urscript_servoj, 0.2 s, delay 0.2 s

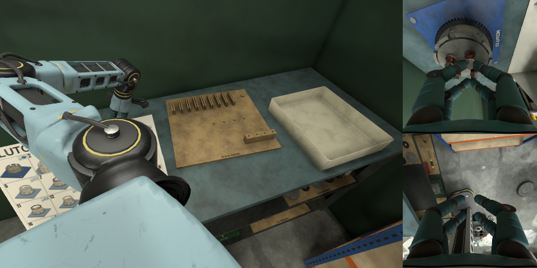R joints 94 64 -84 113 -84 99 -23, 433 -258 274, 0 0 -100, -30 -95 0, 15, tips 19 -16 131, 19 15 131, -19 16 131, -19 -16 131. L joints 80 123 -105 95 -106 79 -142, 93 686 120, -35 19 -92, -46 -89 0, 7, tips 19 11 130, 19 -11 131, -19 -4 130, -19 6 130. Torso joints 742. Base. Head 58 49. Camera 92 68 640, 34 56 -75, 85 -52 0
servoj([1.6493, 1.1122, -1.4605, 1.9679, -1.4720, 1.7227, -0.4047]) # right
rq_move(221) # right
set_thumb([0.019, -0.016, 0.131]) # right
set_index([0.019, 0.015, 0.131]) # right
set_middle([-0.019, 0.016, 0.131]) # right
set_ring([-0.019, -0.016, 0.131]) # right
servoj([1.3888, 2.1528, -1.8365, 1.6574, -1.8499, 1.3815, -2.4699]) # left
rq_move(240) # left
set_thumb([0.019, 0.011, 0.130]) # left
set_index([0.019, -0.011, 0.131]) # left
set_middle([-0.019, -0.004, 0.130]) # left
set_ring([-0.019, 0.006, 0.130]) # left
set_torso([0.742])
set_base([0.000, 0.000, 0.0000])
set_head([1.0204, 0.8497])

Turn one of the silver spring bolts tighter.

set_thumb([0.019, -0.016, 0.130]) # right
set_ring([-0.019, -0.015, 0.130]) # right
servoj([1.3817, 2.1704, -1.8333, 1.6801, -1.8606, 1.3554, -2.5264]) # left
rq_move(255) # left
set_thumb([0.018, -0.010, 0.119]) # left
set_index([0.019, 0.023, 0.108]) # left
set_middle([-0.019, 0.027, 0.107]) # left
set_ring([-0.019, -0.026, 0.107]) # left
set_head([1.0186, 0.8496])
